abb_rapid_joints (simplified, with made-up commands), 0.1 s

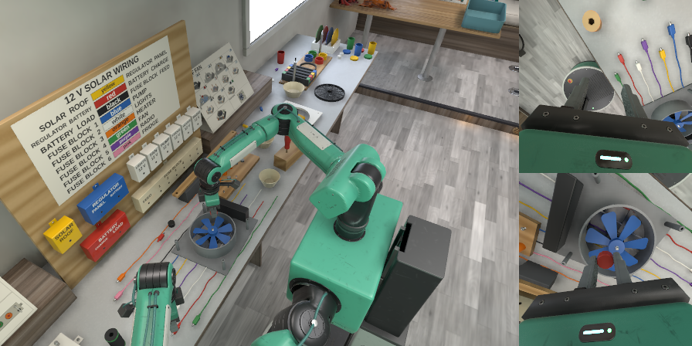R joints 97 29 -96 105 95 -86 -145, 543 -70 147, 0 0 -100, -65 76 0, 26. L joints 113 75 -101 132 102 -95 -74, 408 336 208, 0 1 -100, 76 -65 -1, 56. Torso joints 599. Base. Camera 14 584 1160, 33 -63 -70, -88 -47 1
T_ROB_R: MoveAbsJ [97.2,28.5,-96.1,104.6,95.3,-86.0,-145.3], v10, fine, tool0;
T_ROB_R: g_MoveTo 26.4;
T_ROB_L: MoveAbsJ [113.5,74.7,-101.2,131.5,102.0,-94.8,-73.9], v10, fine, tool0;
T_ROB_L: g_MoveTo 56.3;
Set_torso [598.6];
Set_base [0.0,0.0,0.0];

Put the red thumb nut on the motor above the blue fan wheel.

T_ROB_R: MoveAbsJ [95.8,25.3,-96.0,104.2,94.0,-85.5,-159.5], v200, fine, tool0;
T_ROB_R: g_MoveTo 16.5;
T_ROB_L: MoveAbsJ [113.6,74.6,-101.1,131.5,102.2,-95.0,-73.8], v10, fine, tool0;
Set_torso [597.6];
